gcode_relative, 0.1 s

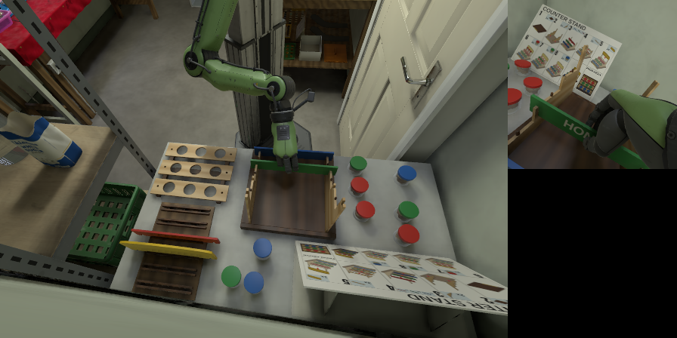R 433 -368 110, 19 4 -98, 66 -75 10, 15, tips 15 32 124, 23 62 125, 6 62 126, -10 40 65. Base. Camera 666 -700 741, -41 32 -85, 69 73 -6

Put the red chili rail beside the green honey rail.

G91 G1 X0.1 Y0.1 Z7.0 A-1.0 B0.9 C0.0 S15.2
